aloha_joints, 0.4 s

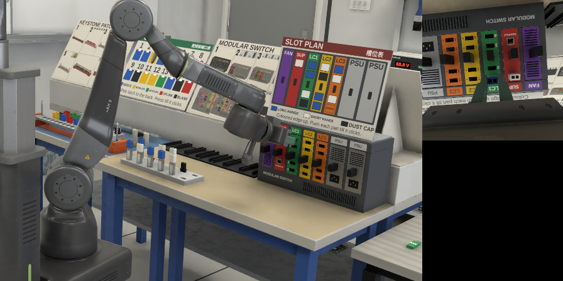R joints 51 25 87 87 36 -102, 531 -379 157, 92 -20 -34, 21 98 0, 18. Torso joints 286. Base. Camera -1107 -1046 574, 85 47 -24, 50 -86 7
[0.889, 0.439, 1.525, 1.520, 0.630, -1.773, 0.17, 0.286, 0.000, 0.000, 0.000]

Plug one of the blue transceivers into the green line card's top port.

[0.871, 0.459, 1.496, 1.511, 0.614, -1.754, 0.00, 0.286, 0.000, 0.000, 0.001]
